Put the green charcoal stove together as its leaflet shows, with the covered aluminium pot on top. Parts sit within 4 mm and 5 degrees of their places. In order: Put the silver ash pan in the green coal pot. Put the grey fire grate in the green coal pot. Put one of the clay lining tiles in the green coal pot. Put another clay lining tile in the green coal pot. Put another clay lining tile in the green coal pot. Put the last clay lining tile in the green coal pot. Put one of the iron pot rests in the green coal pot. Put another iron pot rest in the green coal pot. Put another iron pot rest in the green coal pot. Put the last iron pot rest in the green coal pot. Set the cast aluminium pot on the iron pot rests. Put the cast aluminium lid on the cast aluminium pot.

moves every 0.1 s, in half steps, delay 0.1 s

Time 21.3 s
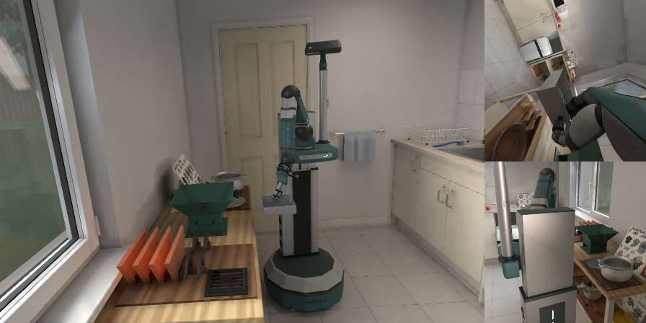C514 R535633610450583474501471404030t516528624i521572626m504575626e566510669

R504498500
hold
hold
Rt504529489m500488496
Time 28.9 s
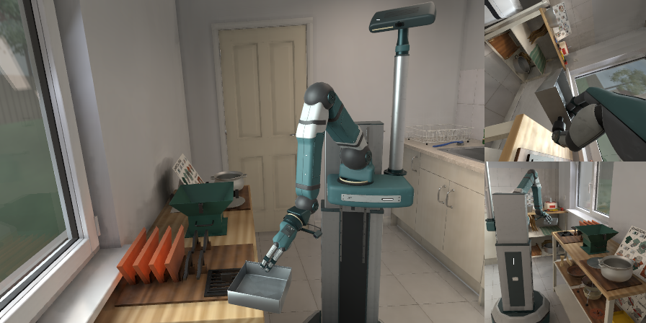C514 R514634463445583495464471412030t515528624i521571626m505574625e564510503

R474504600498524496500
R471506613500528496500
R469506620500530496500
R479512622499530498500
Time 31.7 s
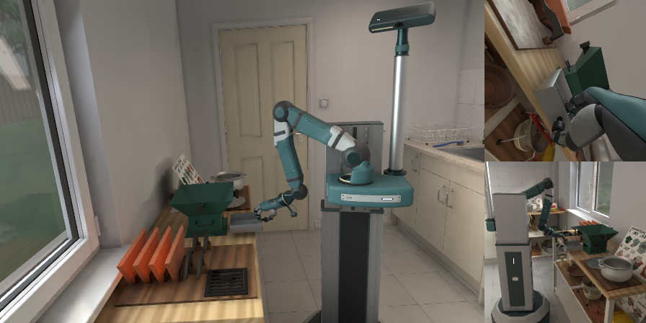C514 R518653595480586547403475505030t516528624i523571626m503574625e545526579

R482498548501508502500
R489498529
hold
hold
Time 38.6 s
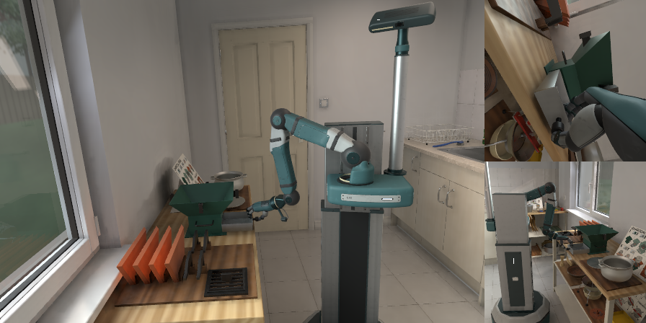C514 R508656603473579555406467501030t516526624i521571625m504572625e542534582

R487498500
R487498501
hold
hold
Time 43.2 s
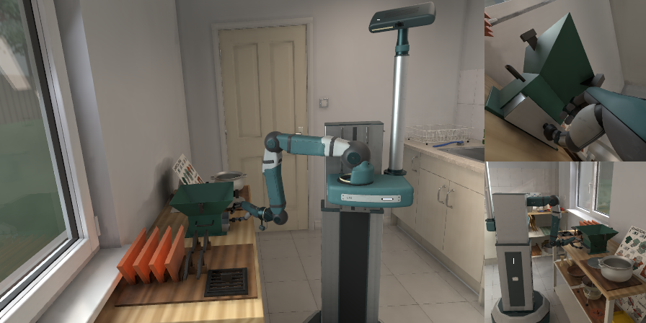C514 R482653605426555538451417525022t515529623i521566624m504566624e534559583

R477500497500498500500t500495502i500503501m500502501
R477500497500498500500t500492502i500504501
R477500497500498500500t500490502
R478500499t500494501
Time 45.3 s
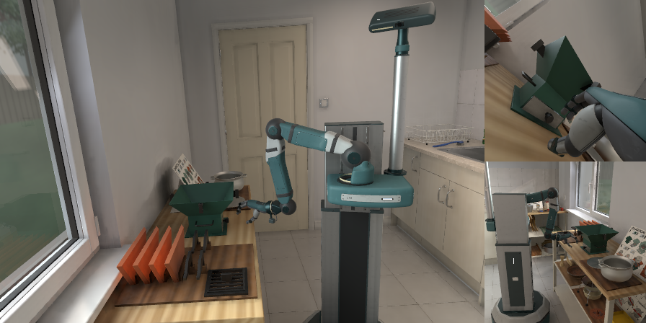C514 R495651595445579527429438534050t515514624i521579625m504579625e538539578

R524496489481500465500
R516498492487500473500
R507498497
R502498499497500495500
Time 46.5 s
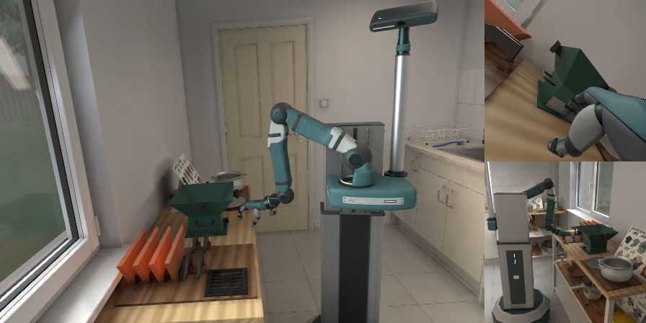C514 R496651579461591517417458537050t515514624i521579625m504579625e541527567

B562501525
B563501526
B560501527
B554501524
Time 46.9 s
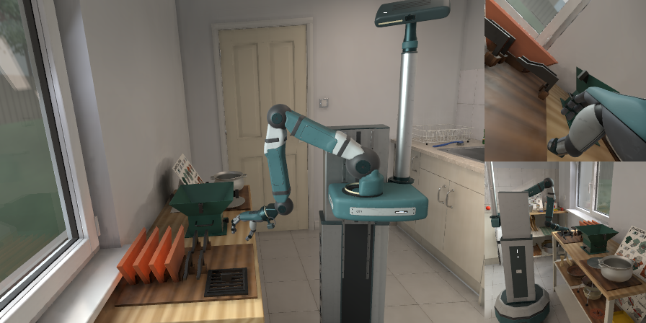C514 R489651542460591514414458530050t515514624i521579625m504579625e534527530

B545501520
B532500514
B517500507
hold
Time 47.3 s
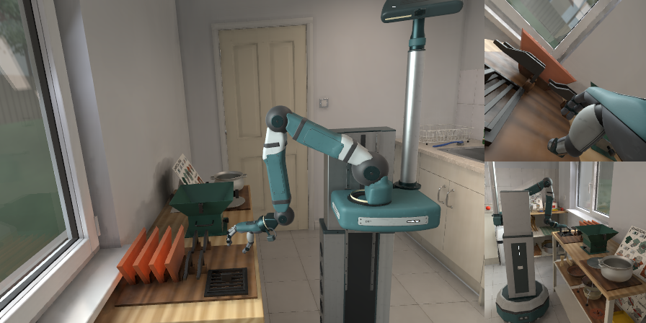C514 R486651523459590513413457526050t515514624i521579625m504579625e532527515

hold
hold
hold
Ri500501500
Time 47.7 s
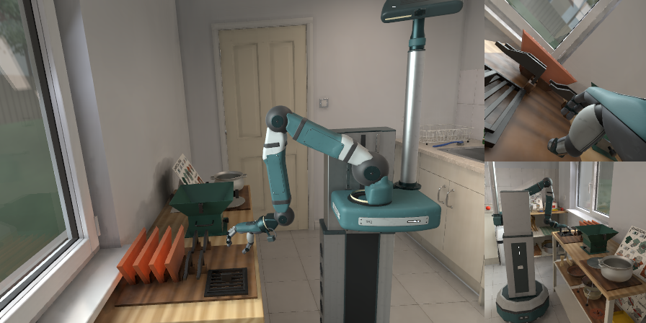C514 R486651523459591512413458526050t515514624i521579625m504579625e532527513

Rt500497501i499505501m500494498
Rt500489501i497514501m500481487
R500500500t500480500i495520500m501470470
Rt500479498i495518498m502472457
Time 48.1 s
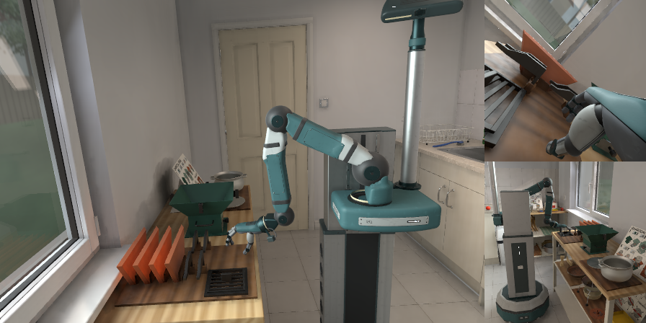C514 R486651523459591512413458526057t515504625i519593627m504559611e532527513

Rt500484497i497513497m502484464
R501500502t500492498
Rm501499492
Rm500500497
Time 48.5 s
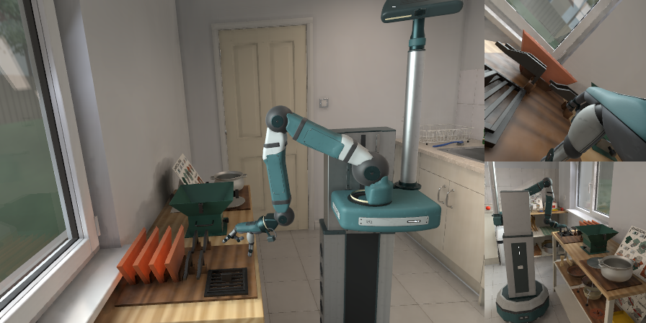C514 R486651523459591512413458526070t515489623i516605624m506544576e532527513

hold
hold
R496496482498496496500t500513502i499494502
R490492463497490493500t500517502i499488502
R484486437497484488500t500516501
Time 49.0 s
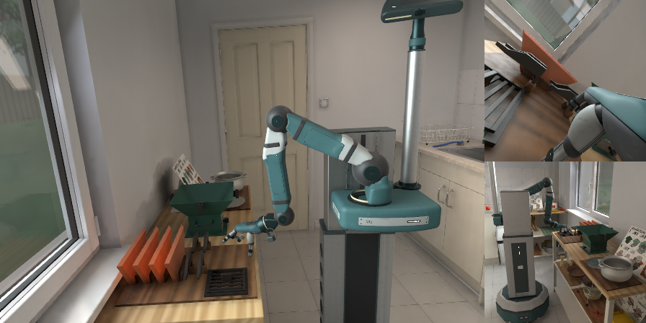C514 R486651521461591511412459525064t515494624i515603625m506544574e532526511

R477482418495480485500t500511500i500489500
R474480402495478480500t500510499i500491499
R474480395494476478500t500507500i500490500
R474480400496478478500t500503500i501500500
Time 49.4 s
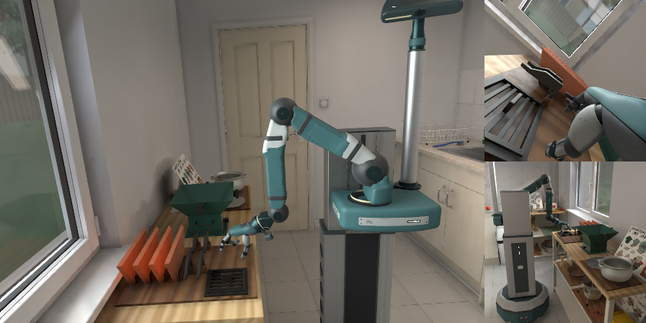C514 R482648506469595505406469515043t515508624i515589626m506544574e535519502

R475482408497480479500t501511499i501492500m500500499
R482486427498484486500t500501500i500496500m500499500
R489490448498490492500m500500501
R494494472498494496500i499499500m500500501
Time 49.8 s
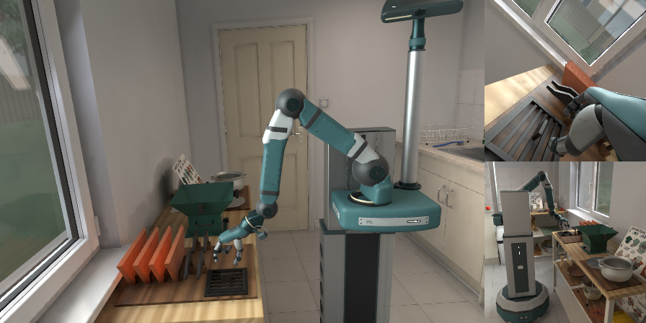C514 R478645487483598499401483500031t516516624i515581626m506543574e539513491

R497496488499498498500i500499500
hold
R501500497
hold
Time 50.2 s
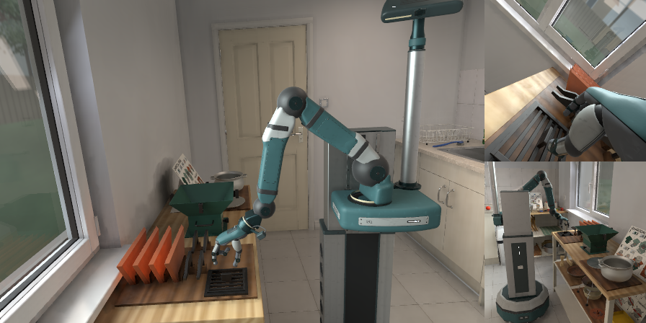C514 R477644485484599498401484499034t515513624i515580626m506544575e540512490

hold
hold
R500520500
R500540500
R498546501
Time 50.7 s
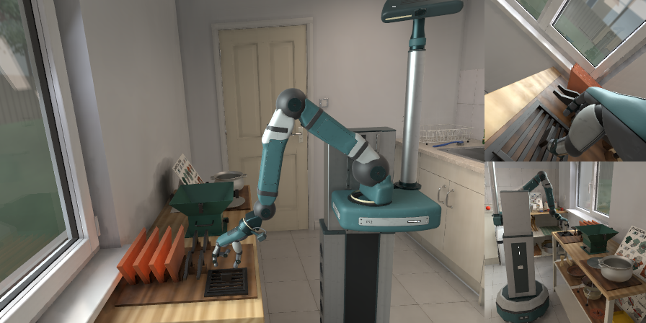C514 R478647484484599498401484499034t515513624i515580626m506544575e539513490

R498540501
R501534502
R501530502
R500520500
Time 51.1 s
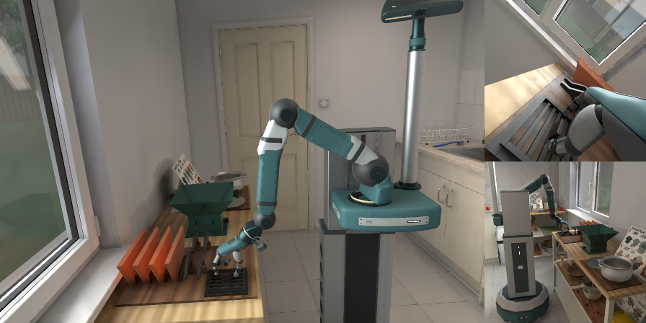C514 R477655485484599498401484499034t515513624i515580626m506544575e533521490

hold
hold
Rt500505500i500495500
hold
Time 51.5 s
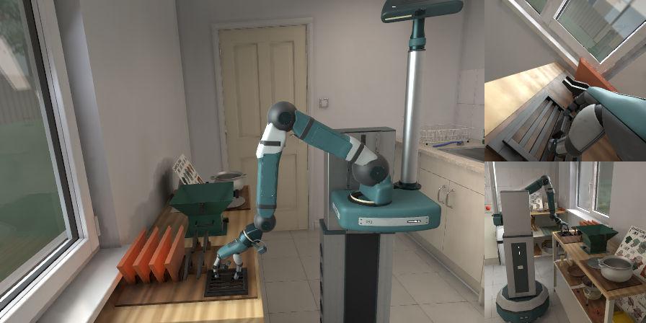C514 R477657484484599498401484499034t515513624i515580626m506544575e532523490

Rt500505500i500495500
Rt500504500i500494500
Rt500504500i500494500
Rt500504500i500494500
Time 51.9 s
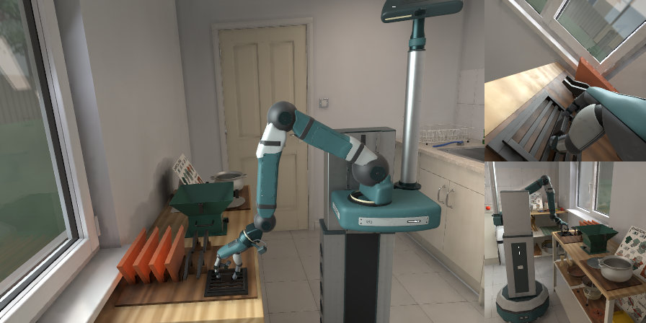C514 R477657484484599498401484499024t515519624i515573626m506544575e532523490

Rt500504500i500494500
Rt500504500i500499500
Rt500505499i500493498m500500499
Rt501517496i502481495m500500497
Rt502528491i504471489
Rt503531489i505468487m500500497
Rt503532489i506467487m500500497
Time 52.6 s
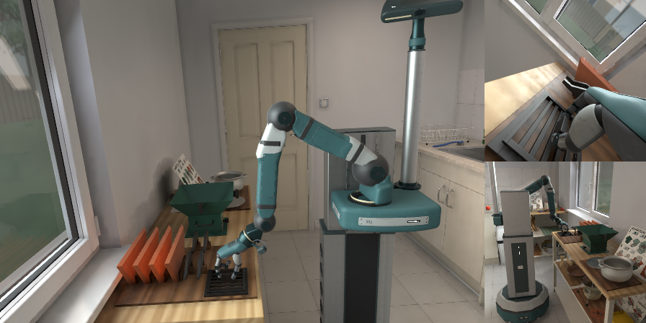C514 R477657484484599498401484499018t515523624i514568625m506544572e532523490

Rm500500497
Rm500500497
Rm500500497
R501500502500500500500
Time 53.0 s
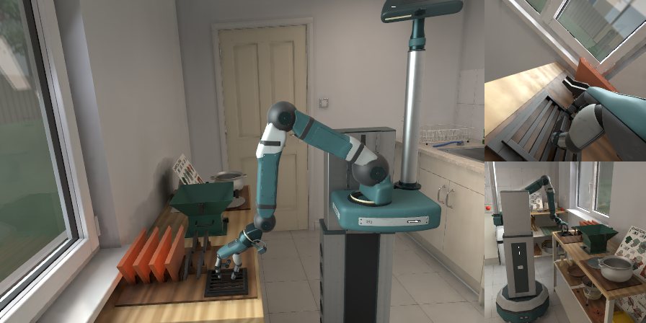C514 R477657484484599498401484499017t516524624i515568625m506544568e532523490

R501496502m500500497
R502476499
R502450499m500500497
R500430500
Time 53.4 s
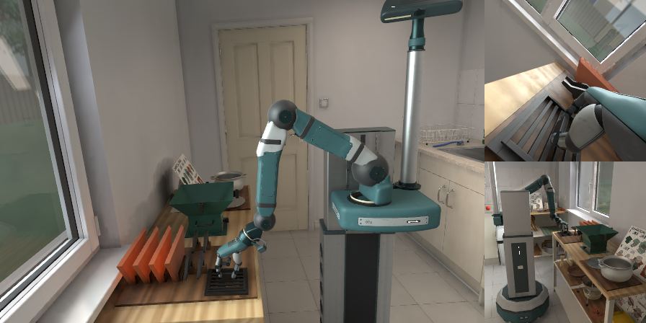C514 R478653484485599498401485499017t516523624i515567625m506544565e534519490

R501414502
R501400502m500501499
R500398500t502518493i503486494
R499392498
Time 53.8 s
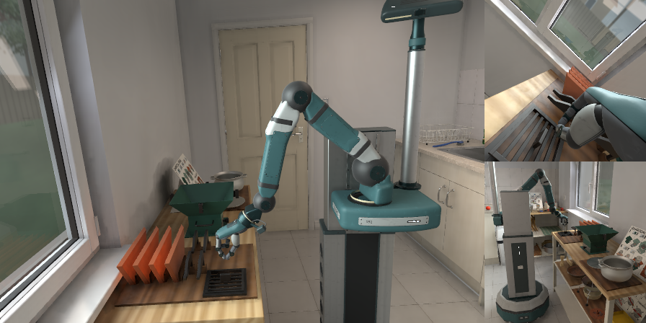C514 R477633485484599498401484499000t516540620i518549620m506544563e548505490

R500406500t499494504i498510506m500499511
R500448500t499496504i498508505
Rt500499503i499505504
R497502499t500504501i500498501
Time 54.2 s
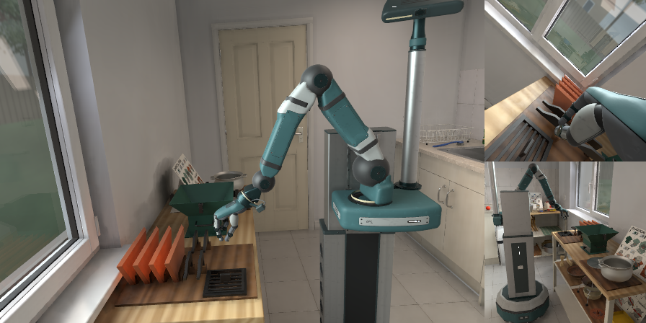C514 R478621485484599498401484499000t515536624i516556625m506543573e558497491

R500506500t500492500i499507500
R500522500499500498500t500478500i499522500
R497540499500500496500t500476500i499523500
R495550498500500496500i500518499
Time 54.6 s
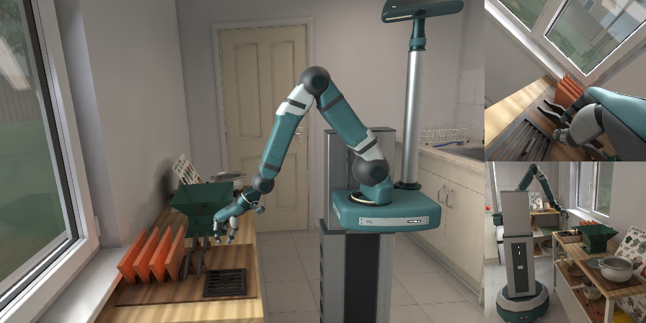C514 R478624484485599498401485499015t515525625i515568626m506544574e557498491

R497552497500500496500
R497554499499500494500
R497554499i500501500
R497554499500500496500
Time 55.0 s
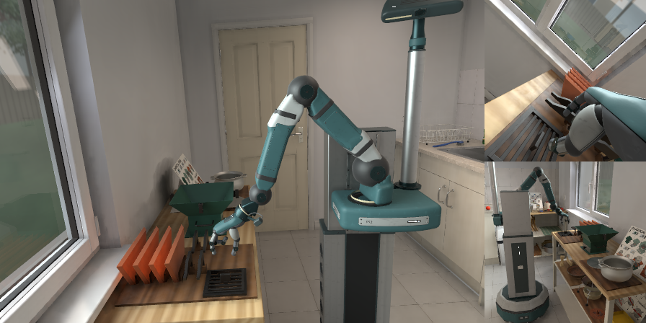C514 R477635484489599498401489499033t515514625i515580625m506543574e548504490

R497552497499500494500
R497548497
R497538499498502496500
R498520501
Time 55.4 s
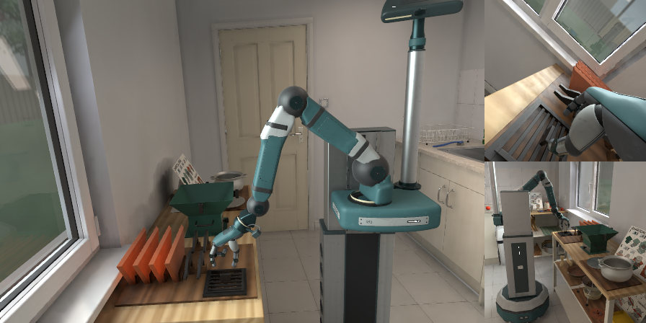C514 R476646484493600498400493499033t515514625i515580625m506543574e540512490

R500506500500500500500
hold
hold
R501516502i500499500
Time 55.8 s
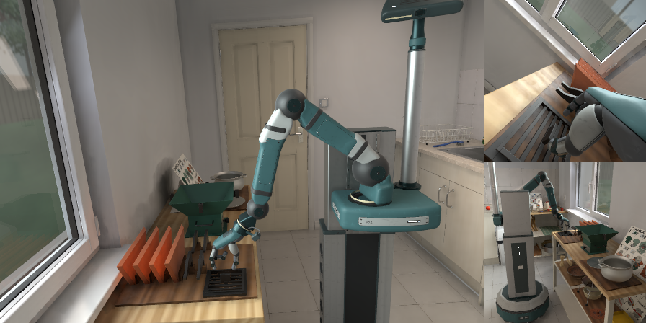C514 R476647484493600498400493500033t515514625i515580625m506543574e538514490

R503532501
R503536501
R503530501
R503526501
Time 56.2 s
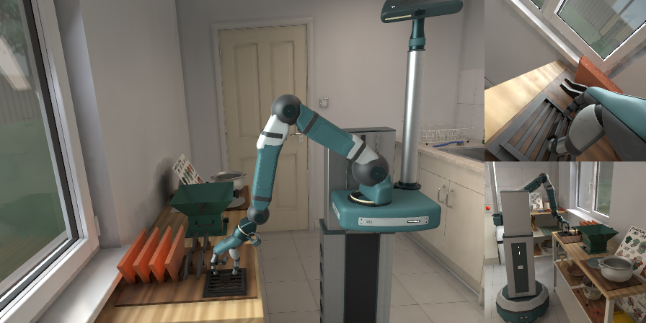C514 R476653484493600498400493500033t515514625i515580625m506543574e535518490

R500522500
R500516500
hold
hold
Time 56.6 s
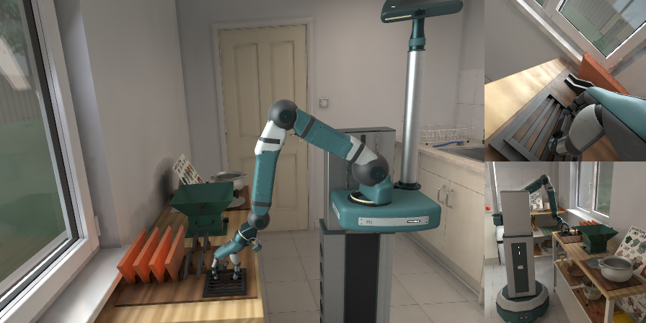C514 R477657484493600498400493500033t515514625i515579625m506543574e533522490

Rt501505500i500495500
hold
Rt500505500i500495500
Rt500505500i500495500
Rt500504500i500495500
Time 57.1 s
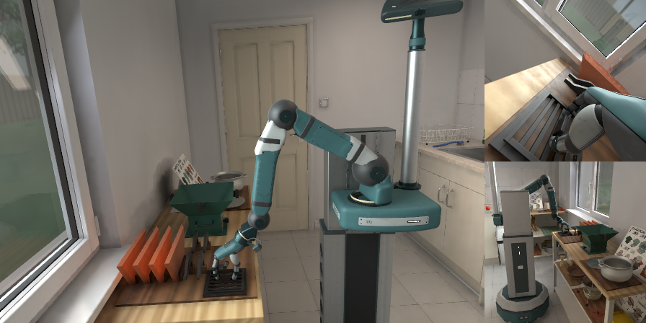C514 R477657484493600498400493500026t515518625i515575625m506543574e532522490

Rt500504500i500495500
Rt500505500i500501500
Rt500505500i500501500
Rt500502500
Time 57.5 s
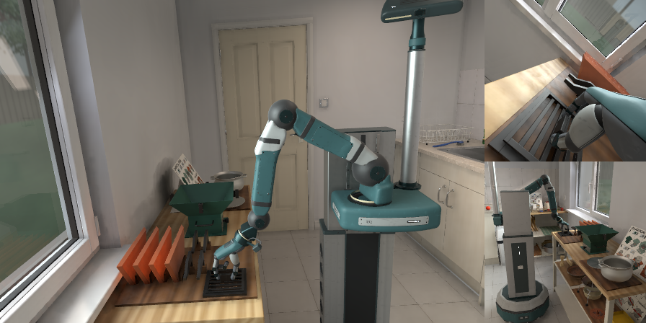C514 R477657484493600498400493500020t515523625i515572626m506543574e532522490

Rt500511497i501487497m500500499
Rt502522493i503475493m500500497
Rt503531488i505467488
Rm500500497
Rt502531488m500500497
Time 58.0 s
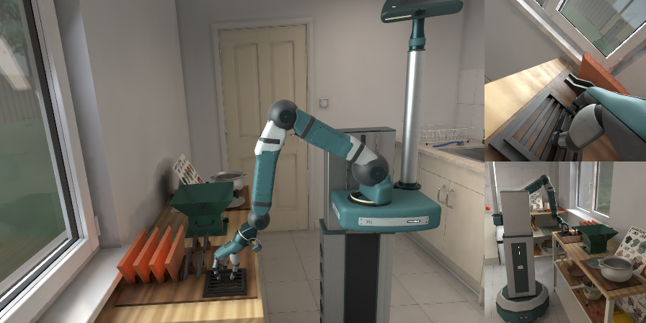C514 R477657484493600498400493500016t516526624i520570625m506544572e532522490

Rt502523491i495492497m500500497
Rt502518493i495498500m500500497
Rt502518493i496496499m500500497
R500500500500500500500t503519492i499489495m500500497
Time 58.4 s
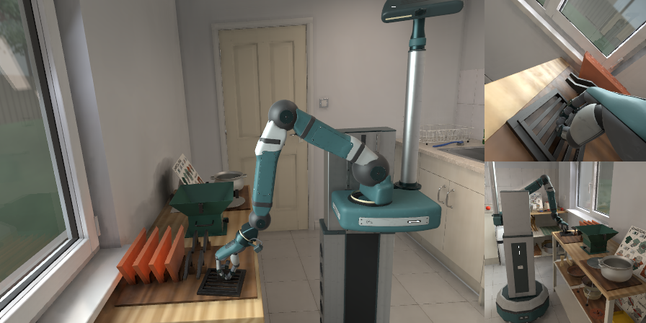C514 R478657484493600498400493500000t515541620i521547619m506544568e532522490

Rt504520491i502487494m500500497
Rt505521491i502486494m500500497
Ri502486493m500501498
Rt506522491
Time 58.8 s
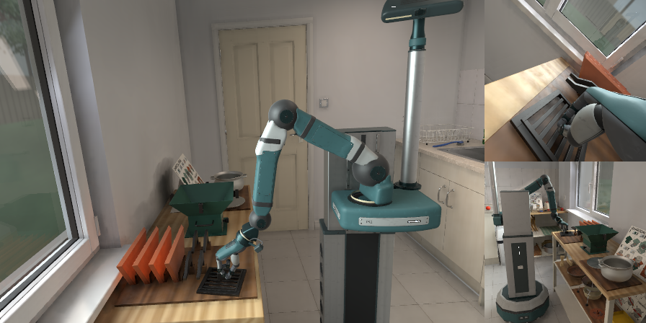C514 R478657484494600498400494500000t512542621i518546620m507544564e532522489

Rt506516494i501492496m500500501
Rt505501500i499506502m500499505
Rt505488502i498519505m500499509
Rt505485502i498522505m500500506
Ri498522505m500500503
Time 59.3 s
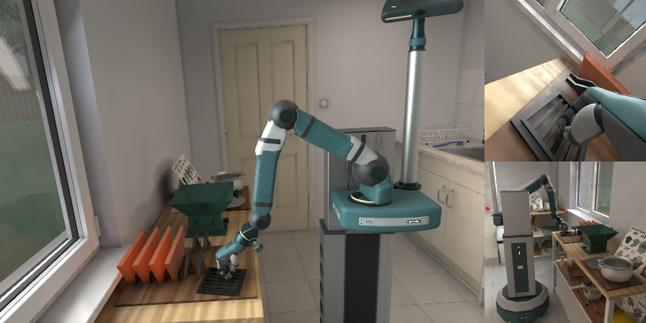C514 R478657484493600498400493500000t514537623i517555623m507543570e532522490

Rt500493501i498514502m500500502
Rt500498501i498508501
Rt500496501i499505500m500500502
R500494500t500485500i500512499m500500502
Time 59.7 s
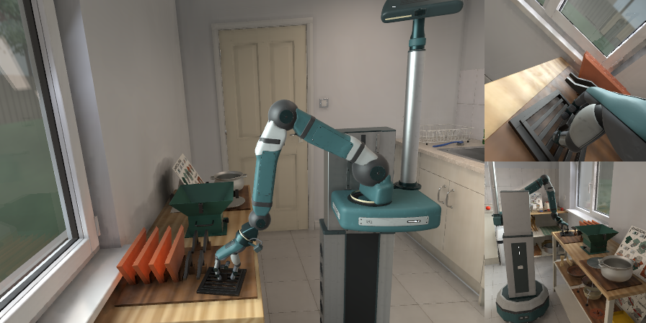C514 R478657484493600498400493500016t515527624i515573626m507543572e532522490

R500484500t500481500i500518499
R500478500i500513499
R500478500i500504500
R498482501498502501500t501497500
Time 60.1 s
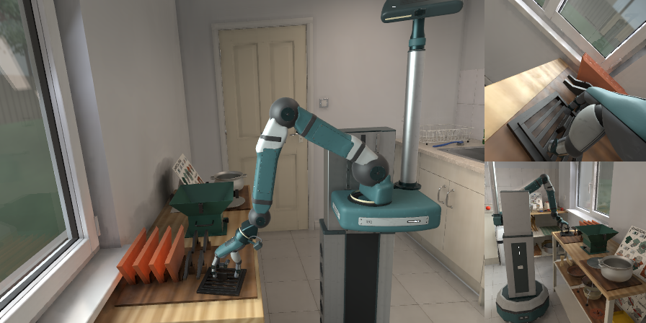C514 R477655484493600498400493500041t514510625i515588625m507543574e534519490

R496482502496504502500
R495480504493510503500i500499500
R496480506488516503500
R494482507486518504500
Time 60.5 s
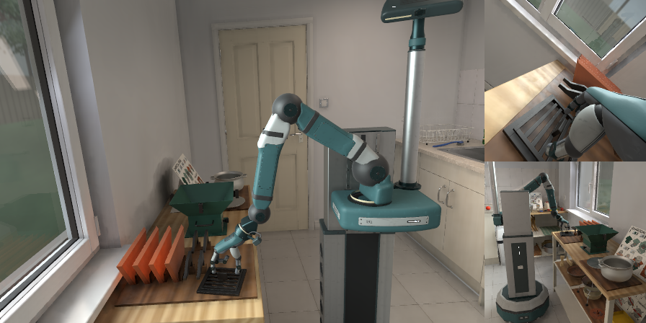C514 R477651484492600495400492503043t515507625i515587626m507543574e536517490

R495484504488516503500
R497490503493510503500
hold
hold
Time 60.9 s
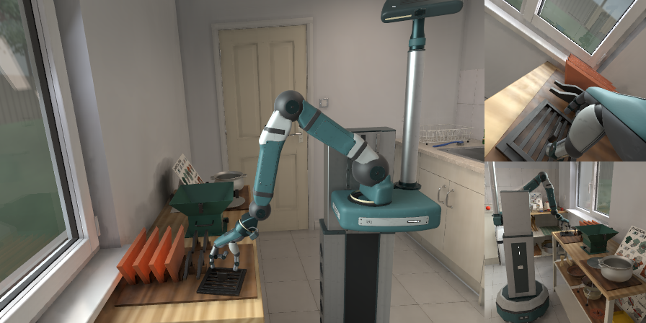C514 R476647485489599488402490514043t516507625i515587626m507543574e538515491

hold
R500514504496504500500
R501526506494510501500
R501532506494508501500
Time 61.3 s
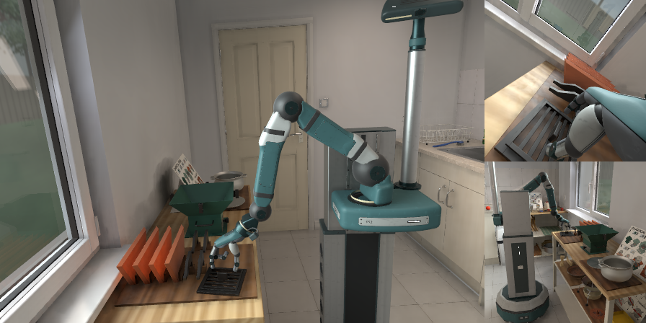C514 R476649485488598487402491517043t516507625i515587626m507543574e537516491

R500530504496506502500
R501528502
R501526502
R500516500
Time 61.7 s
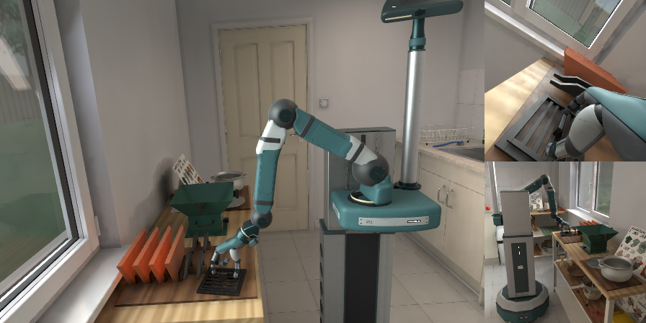C514 R476656486487598484403490521043t516507625i515587626m507543574e532522492

hold
hold
Rt499504500i500496500
hold
Rt500504500i500496500
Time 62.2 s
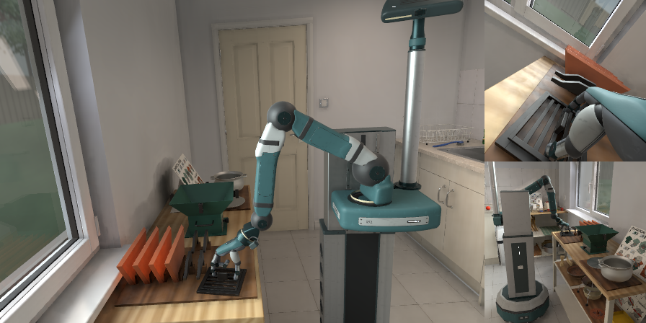C514 R476657486487598484403490521040t515509625i515585626m507543574e532523492

Rt500503500i500496500
Rt500503500i500495500
Rt500503500i500495500
Rt500503500i500495500
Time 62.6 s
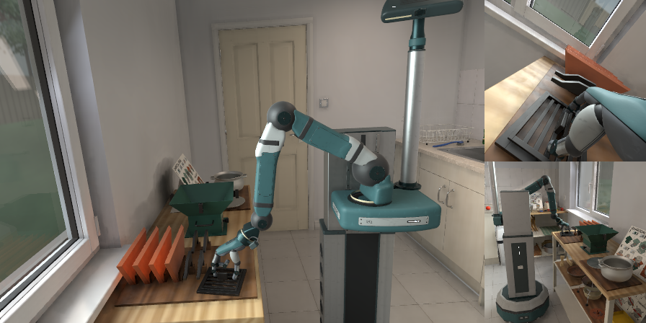C514 R476657486487598484403490521035t515512625i515580626m507543574e532523492

Rt500504500i501500500
Rt500504500i500501500
Rt500504500
Rt500504500
Rt500504500
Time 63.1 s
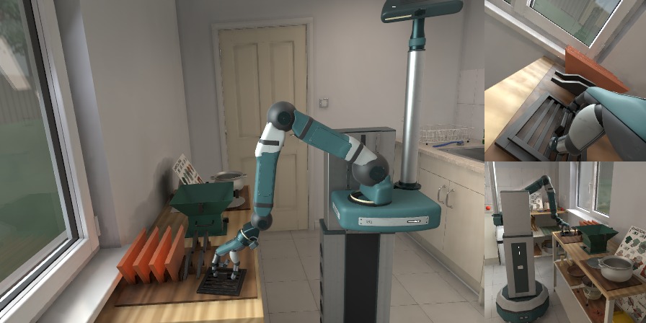C514 R476657486487598484403490521029t515517625i515580626m507543574e532523492

Rt500504500
Rt500504500
Rt500504500
Rt500504500
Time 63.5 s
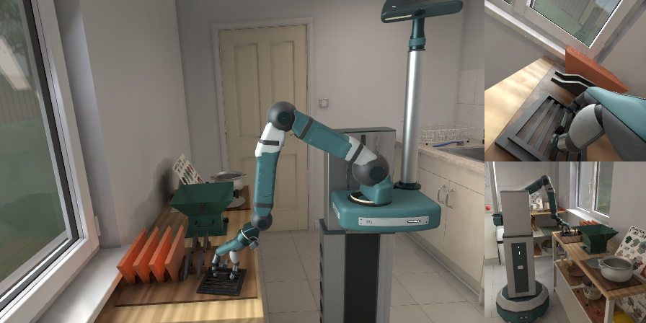C514 R476657486487598484403490521025t515521625i515580626m507543574e532523492

Rt500504500
Rt500504500
Rt500504500
Rt500504500
